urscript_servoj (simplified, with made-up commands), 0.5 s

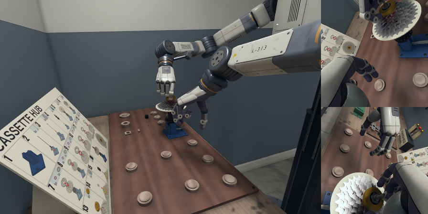R joints 59 20 -69 77 87 -66 -51, 541 15 997, 0 0 -100, -11 99 0, 29, tips 16 16 107, 16 77 107, 6 43 74, -10 41 66, -21 39 60. L joints 51 59 -83 121 30 -51 52, 462 178 963, 0 0 -100, -91 42 0, 61, tips 15 -8 124, 24 -85 125, 6 -85 125, -10 -40 66, -21 -39 60. Torso joints 855. Base. Camera 488 693 1210, 13 -93 -34, -99 -13 -5
right: servoj([1.0253, 0.3537, -1.2022, 1.3448, 1.5271, -1.1586, -0.8924])
right: rq_move(179)
right: set_thumb([0.016, 0.016, 0.107])
right: set_index([0.016, 0.077, 0.107])
right: set_middle([0.006, 0.043, 0.074])
right: set_ring([-0.010, 0.041, 0.066])
right: set_little([-0.021, 0.039, 0.060])
left: servoj([0.8855, 1.0268, -1.4401, 2.1040, 0.5268, -0.8978, 0.9006])
left: rq_move(92)
left: set_thumb([0.015, -0.008, 0.124])
left: set_index([0.024, -0.085, 0.125])
left: set_middle([0.006, -0.085, 0.125])
left: set_ring([-0.010, -0.040, 0.066])
left: set_little([-0.021, -0.039, 0.060])
set_torso([0.855])
set_base([0.000, 0.000, 0.0000])

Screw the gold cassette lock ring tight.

right: servoj([1.0246, 0.3541, -1.2021, 1.3461, 1.5242, -1.1570, -0.8882])
right: rq_move(201)
right: set_thumb([0.017, 0.022, 0.107])
right: set_index([0.017, 0.071, 0.107])
right: set_middle([0.006, 0.043, 0.073])
right: set_ring([-0.010, 0.041, 0.065])
left: rq_move(91)
left: set_index([0.023, -0.085, 0.125])
left: set_middle([0.006, -0.085, 0.126])
left: set_ring([-0.010, -0.041, 0.065])
set_base([0.000, 0.000, -0.0001])
